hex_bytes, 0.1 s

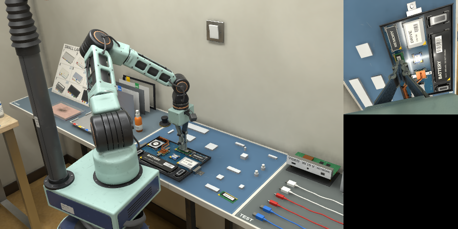R -3 836 1351, 0 100 0, -66 0 -75, 0. Base. Camera 1655, -3 45 89, 100 6 0

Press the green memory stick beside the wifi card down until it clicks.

80A805842800800800FFC800800800
